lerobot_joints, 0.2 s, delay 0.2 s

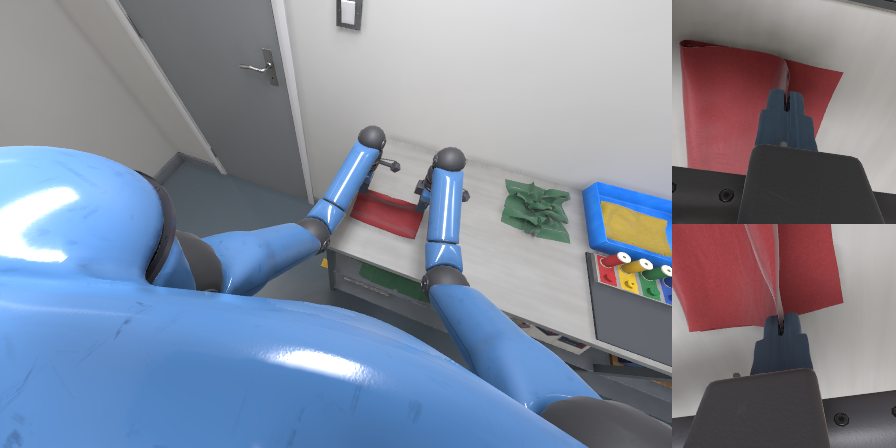R joints -13 31 80 0 -111 -77, 595 -99 888, 0 0 -100, 100 -1 0, 2. L joints -11 32 79 0 -111 101, 601 113 888, 0 0 -100, 100 -1 0, 2. Torso joints 657. Base. Camera 89 23 1564, 44 17 -88, 36 -93 0
{"right_j1.pos": -12.7, "right_j2.pos": 31.2, "right_j3.pos": 80.1, "right_j4.pos": 0.1, "right_j5.pos": -111.2, "right_j6.pos": -76.6, "right_grip.pos": 2, "left_j1.pos": -11.1, "left_j2.pos": 31.7, "left_j3.pos": 79.2, "left_j4.pos": 0.0, "left_j5.pos": -110.9, "left_j6.pos": 100.8, "left_grip.pos": 2, "t1.pos": 657.4, "forward.pos": 0.0, "left.pos": 0.0, "turn_left.pos": 0.0}

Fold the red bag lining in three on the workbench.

{"right_j1.pos": -12.4, "right_j2.pos": 32.7, "right_j3.pos": 75.6, "right_j4.pos": 0.1, "right_j5.pos": -108.3, "right_j6.pos": -77.0, "right_grip.pos": 0, "left_j1.pos": -10.9, "left_j2.pos": 33.2, "left_j3.pos": 74.6, "left_j4.pos": 0.0, "left_j5.pos": -107.9, "left_j6.pos": 100.7, "left_grip.pos": 0, "t1.pos": 657.4, "forward.pos": 0.0, "left.pos": 0.0, "turn_left.pos": 0.0}
